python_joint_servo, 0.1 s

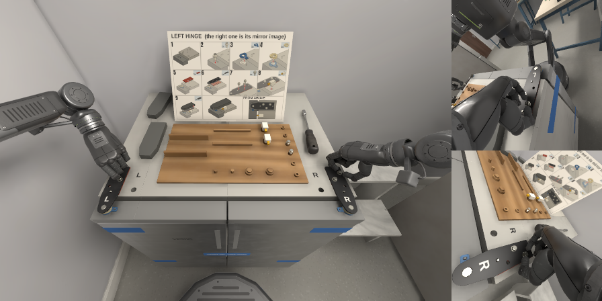R joints 99 85 -104 112 100 -42 -22, 436 -342 7, 2 3 -100, 74 67 4, 6, tips 18 32 106, 19 62 108, 7 44 67, -10 41 60, -22 39 54. L joints 101 54 -109 76 130 -97 -121, 435 330 7, -4 -2 -100, 76 65 -4, 6, tips 17 -32 106, 18 -63 108, 6 -43 72, -10 -40 62, -22 -40 56. Torso joints 223. Base. Head 0 43. Camera 128 0 467, 65 0 -76, 0 -100 0
right.servo_j([1.724, 1.479, -1.814, 1.951, 1.750, -0.736, -0.388])
right.gripper.move(0.006)
right.move_thumb(0.018, 0.032, 0.106)
right.move_index(0.019, 0.062, 0.108)
right.move_middle(0.007, 0.044, 0.067)
right.move_ring(-0.010, 0.041, 0.060)
right.move_little(-0.022, 0.039, 0.054)
left.servo_j([1.759, 0.941, -1.900, 1.328, 2.273, -1.689, -2.108])
left.gripper.move(0.006)
left.move_thumb(0.017, -0.032, 0.106)
left.move_index(0.018, -0.063, 0.108)
left.move_middle(0.006, -0.043, 0.072)
left.move_ring(-0.010, -0.040, 0.062)
left.move_little(-0.022, -0.040, 0.056)
torso.move(0.223)
base.move(0.000, 0.000, 0.000)
head.move(0.001, 0.751)

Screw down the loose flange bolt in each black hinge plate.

right.servo_j([1.695, 1.394, -1.772, 1.788, 2.077, -0.915, -0.935])
right.gripper.move(0.007)
right.move_thumb(0.017, 0.032, 0.106)
right.move_middle(0.007, 0.044, 0.073)
right.move_ring(-0.010, 0.041, 0.062)
right.move_little(-0.022, 0.039, 0.059)
left.servo_j([1.771, 1.056, -1.901, 1.410, 2.333, -1.499, -1.859])
left.move_thumb(0.017, -0.031, 0.106)
left.move_index(0.017, -0.063, 0.108)
left.move_middle(0.006, -0.043, 0.073)
left.move_ring(-0.010, -0.040, 0.064)
left.move_little(-0.021, -0.039, 0.058)
